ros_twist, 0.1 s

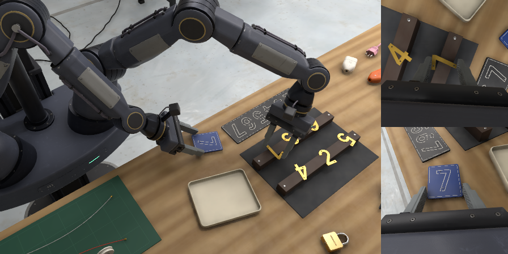R 352 308 17, 39 68 -62, 87 -49 1, 69. L 526 445 43, 7 -40 -91, -98 -19 1, 49. Camera 779 -92 784, -48 42 -77, 65 76 1

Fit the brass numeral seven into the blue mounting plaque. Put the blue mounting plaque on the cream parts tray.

right_twist: {linear: {x: 0.019, y: -0.025, z: 0.081}, angular: {x: 0.00, y: 0.00, z: 0.00}}
right_gripper: {position: 0.059}
left_twist: {linear: {x: -0.029, y: -0.032, z: 0.079}, angular: {x: 0.03, y: -0.03, z: 0.18}}
left_gripper: {position: 0.039}
